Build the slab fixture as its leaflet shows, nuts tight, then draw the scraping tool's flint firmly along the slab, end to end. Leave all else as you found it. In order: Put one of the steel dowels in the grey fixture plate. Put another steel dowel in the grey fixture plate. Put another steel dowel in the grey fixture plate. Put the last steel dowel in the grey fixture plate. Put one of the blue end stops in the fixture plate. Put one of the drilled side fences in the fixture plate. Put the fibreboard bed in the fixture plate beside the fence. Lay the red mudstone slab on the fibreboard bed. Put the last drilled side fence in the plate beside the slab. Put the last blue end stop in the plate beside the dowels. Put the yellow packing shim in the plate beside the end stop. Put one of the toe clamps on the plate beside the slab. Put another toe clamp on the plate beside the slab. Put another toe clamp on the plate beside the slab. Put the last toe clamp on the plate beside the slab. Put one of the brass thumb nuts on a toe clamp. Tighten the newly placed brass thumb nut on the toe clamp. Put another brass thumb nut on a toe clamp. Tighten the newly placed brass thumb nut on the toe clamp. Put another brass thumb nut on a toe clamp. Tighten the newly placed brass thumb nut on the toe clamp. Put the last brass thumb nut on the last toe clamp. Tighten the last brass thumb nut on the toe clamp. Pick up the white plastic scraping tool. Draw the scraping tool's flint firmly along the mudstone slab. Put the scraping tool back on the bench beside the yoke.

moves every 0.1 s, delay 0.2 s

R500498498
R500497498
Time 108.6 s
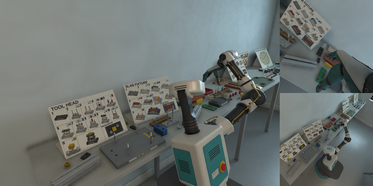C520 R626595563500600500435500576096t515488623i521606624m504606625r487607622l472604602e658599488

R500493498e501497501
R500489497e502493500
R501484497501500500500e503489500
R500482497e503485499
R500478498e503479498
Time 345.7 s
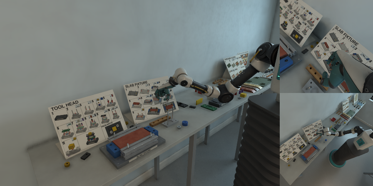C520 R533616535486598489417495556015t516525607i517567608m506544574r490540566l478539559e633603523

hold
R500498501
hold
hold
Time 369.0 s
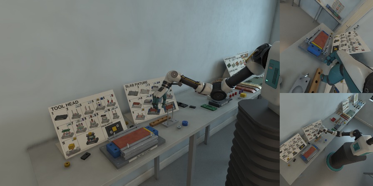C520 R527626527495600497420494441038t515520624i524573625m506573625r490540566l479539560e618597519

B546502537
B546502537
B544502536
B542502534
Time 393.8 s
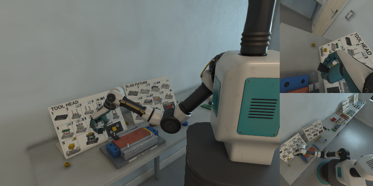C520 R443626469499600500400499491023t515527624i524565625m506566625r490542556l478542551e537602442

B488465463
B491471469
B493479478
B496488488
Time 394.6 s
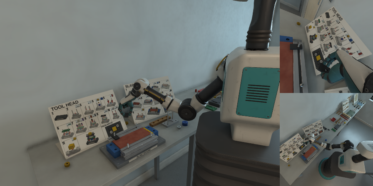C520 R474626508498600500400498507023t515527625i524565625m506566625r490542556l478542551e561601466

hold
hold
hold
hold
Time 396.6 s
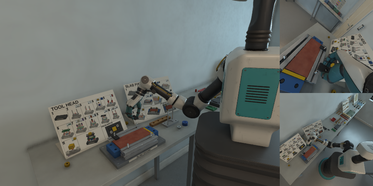C520 R487626498498600500418499442023t515527625i524565625m506566625r490542556l478542551e569602475

hold
R504505495
R508512493499500501500
R508515493t503515496i499493499r500501499
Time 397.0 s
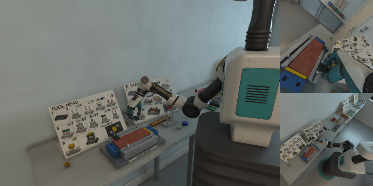C520 R488627498499600500420499440023t515527625i524565625m506566625r490542556l478542551e569602475

R505512496
R501506497
R500502498
hold
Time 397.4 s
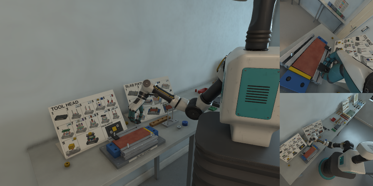C520 R490632496498600499420498440023t516528624i524566626m506566625r490543556l478542551e573605473

hold
hold
R501499499501500500500t501514496i498491497
R502501499
R502503498501499499500
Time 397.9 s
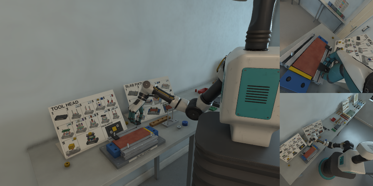C520 R490633496499600499420498440023t516528624i524566626m506566625r490543556l478542551e573605473

R502504498
R501504498
R500504499
R500506499
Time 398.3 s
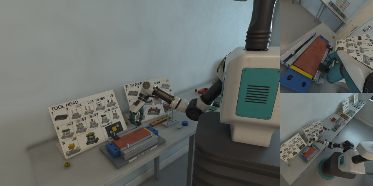C520 R491635496499600500421499439023t516527624i524565626m506566625r490543556l478542551e573605473

R500497499
Rt500514496i499492498m500495499
hold
hold
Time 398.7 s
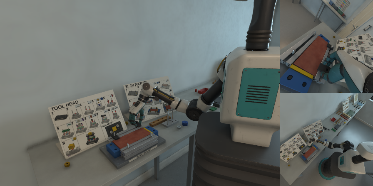C520 R491636496499600500421499439023t516527624i524565626m506566625r490543556l478542551e573606472

hold
R501498499
hold
R500500500500500501500
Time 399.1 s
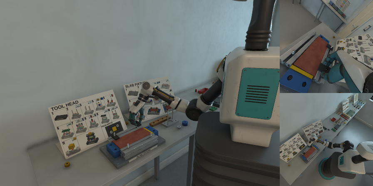C520 R491635496499600500421499439023t515528624i524566626m506566625r490543556l478542551e573605472

R500502499
R500504499500501501500
R501504498
R501504499
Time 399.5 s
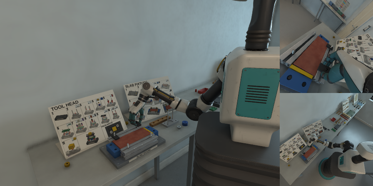C520 R491636496499600499421499439023t515528624i524566626m506567625r490543556l478542551e574606473

R501503499
R500504498
R500503498
R500503498
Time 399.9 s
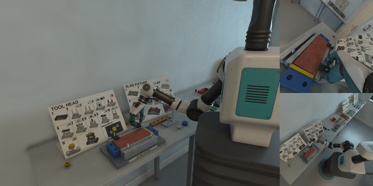C520 R491638497498600499420498440023t515528624i524566626m506567625r490543556l478542551e574606472

R501503498
R501504498
R501504499
hold
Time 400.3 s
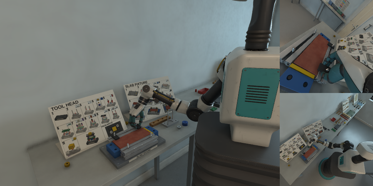C520 R491640496498600499420498440023t515528624i524566626m506567625r490543556l478542551e574606472

hold
R500498499
hold
Rm499493497
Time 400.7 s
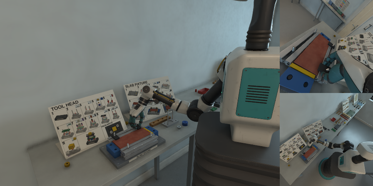C520 R491641496498600499420498440023t514528624i524565626m506567625r490543556l478542551e574606472

hold
hold
hold
R501499499t502509498i500495499m500496499
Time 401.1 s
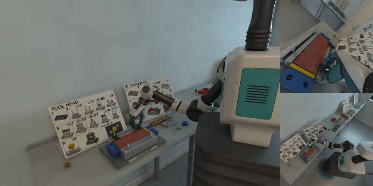C520 R490641496498600499420498440023t515528624i524565626m506566625r490543556l478542551e574606472

Rt500502500i500499500m500499500
Rt500498500i500502500m500502500
Rt500496500i500504500m500503500
Rt500495500i500507500m500505500r500499501l500500501
Rt500495500m500505500r500498504l501498503
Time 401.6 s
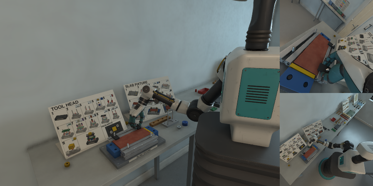C520 R491641496498600499420498440028t515525624i524568626m506569625r490543556l478542551e574606472

Rt500497500m500503500r500497505l501498506
Ri500500499r500499506l500499503
Rl501498503
Rr500500502l501499503
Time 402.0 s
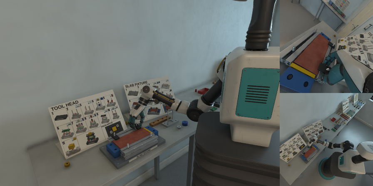C520 R491641496498600499420498440037t515521624i524573626m506573625r490540560l479540555e574606472

Rr500500502l501499503
Rr500500502
Rr500500502l500500502
Rt500498500i500502500m501502500r500500502
R502485499
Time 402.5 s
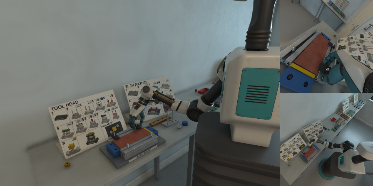C520 R491641496498600499420498440037t515521624i524572625m506573625r490540564l479539559e574606472

R503468501500502500500m500501500
R508462509500507500500
R515470517500514500500
R521482522500518500500
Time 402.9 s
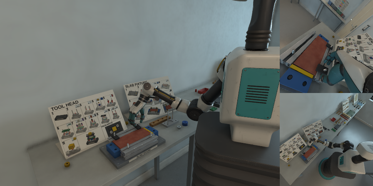C520 R492632498498600500418498443040t514519624i524574625m506574625r490540566l479539560e575605474

R522488524500519500500
R522491524500519500500
R521492524500519500500
R521492523500519500500
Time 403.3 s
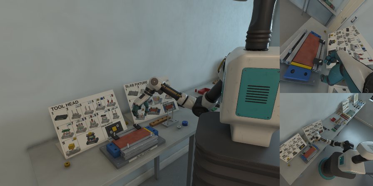C520 R498627507498600500408498462040t514519624i524574625m506574625r490540566l479539560e584605480

R520492524500519500500
R521492524500519500500
R521492524500520500500
R521492524500519499500
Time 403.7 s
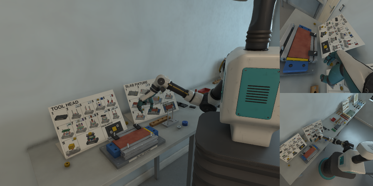C520 R506625517498600500401498487040t514519624i524574625m506574625r490540566l479539560e596603487

R521491524500519499500
R521491524501519500500
R521492524501519500500
R520492523500519500500
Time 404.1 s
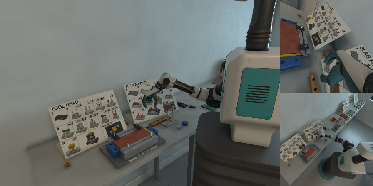C520 R514622528499600500401499514040t514519624i524574625m506574625r490540566l479539560e607598494

R520492524500519500500
R521492524500519500500
R521492525501519500500
R520491524501519500500
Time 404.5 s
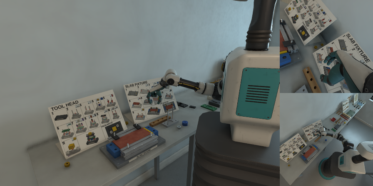C520 R522619538498600501408498539040t514519624i524574625m506574625r490540566l479539560e617590500

R520491524500519500500
R514494517500514500500
R507496508
R501498500500502499500
